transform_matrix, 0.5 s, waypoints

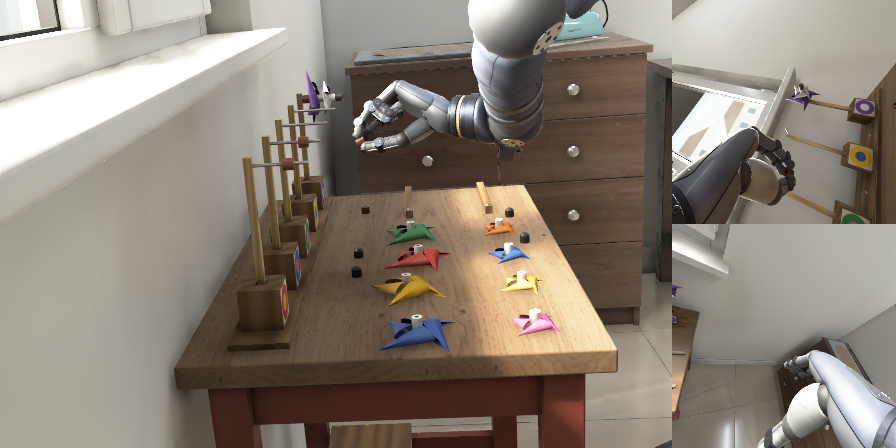R 545 -226 419, 0 0 -100, 100 0 0, 96, tips 15 -12 123, 21 106 124, 4 106 125, -13 107 122, -28 104 102. L 542 320 161, 69 57 -44, -69 34 -64, 5, tips 15 -35 124, 24 -56 125, 6 -56 125, -10 -41 59, -22 -41 53. Base. Camera -214 1243 393, 64 -71 -29, -76 -65 -8
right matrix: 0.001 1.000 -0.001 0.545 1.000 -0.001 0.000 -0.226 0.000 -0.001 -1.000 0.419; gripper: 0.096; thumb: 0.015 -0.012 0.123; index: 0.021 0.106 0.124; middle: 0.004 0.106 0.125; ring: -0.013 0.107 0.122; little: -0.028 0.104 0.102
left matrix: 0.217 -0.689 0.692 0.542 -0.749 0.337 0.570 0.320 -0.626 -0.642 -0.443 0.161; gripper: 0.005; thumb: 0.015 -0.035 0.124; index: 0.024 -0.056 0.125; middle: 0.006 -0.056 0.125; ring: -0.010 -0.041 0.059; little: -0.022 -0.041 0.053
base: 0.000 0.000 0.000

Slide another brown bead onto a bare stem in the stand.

right matrix: 0.001 1.000 0.000 0.545 1.000 -0.001 0.000 -0.226 0.000 0.000 -1.000 0.419
left matrix: 0.358 -0.490 0.794 0.522 -0.580 0.549 0.601 0.361 -0.731 -0.676 -0.088 0.193; gripper: 0.000; thumb: 0.016 -0.041 0.122; index: 0.024 -0.053 0.124; middle: 0.006 -0.054 0.124; ring: -0.010 -0.042 0.059; little: -0.021 -0.041 0.053
